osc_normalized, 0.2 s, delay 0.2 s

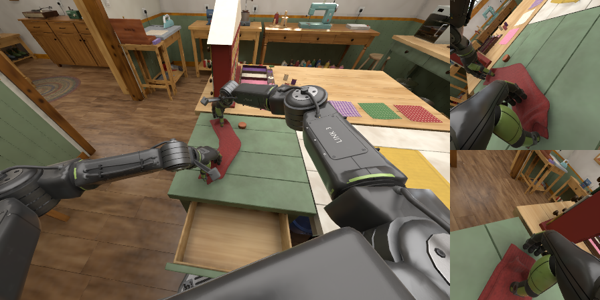R 710 -183 822, -3 0 -100, 99 10 -3, 69, tips 15 5 125, 21 88 125, 4 88 125, -12 88 122, -28 91 109. L 420 -72 824, 3 -3 -100, -66 75 -4, 69, tips 15 -5 124, 21 -88 125, 4 -89 125, -13 -89 122, -28 -90 109. Base. Head -18 49. Camera 98 -24 1306, 63 -20 -75, -30 -95 0

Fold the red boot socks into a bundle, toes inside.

[-0.003, 0.003, -0.022, 0.006, 0.000, 0.005, -0.41, 0.000, 0.000, 0.000, 0.000, 0.000, 0.000, 0.000, 0.000, 0.000, 0.000, 0.000, 0.000, 0.000, 0.000, 0.000, 0.002, 0.006, -0.023, 0.000, 0.000, 0.000, -0.43, 0.000, 0.000, 0.000, 0.000, 0.000, 0.000, 0.000, 0.000, 0.000, 0.000, 0.000, 0.000, 0.000, 0.000, 0.000, 0.000, 0.000, 0.000, 0.000, 0.000]
